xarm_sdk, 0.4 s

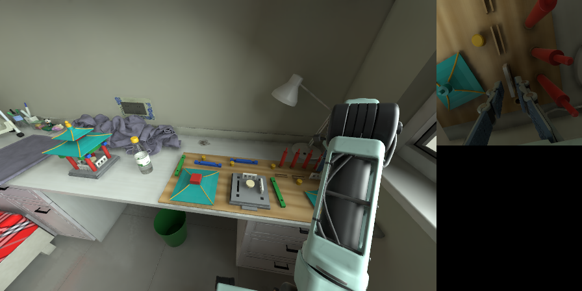R 568 -270 76, -1 0 -100, 100 0 -1, 25. Base. Camera 6 148 589, 79 12 -59, 15 -99 0
arm.set_servo_cartesian([568.4, -270.0, 75.7, -179.5, -0.2, 90.2])
arm.set_gripper_position(157)
base.move(0.0, 0.0, 0.0)

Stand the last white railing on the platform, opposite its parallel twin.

arm.set_servo_cartesian([568.5, -269.3, 52.7, -179.5, -0.3, 90.2])
base.move(-0.1, 0.2, 0.0)
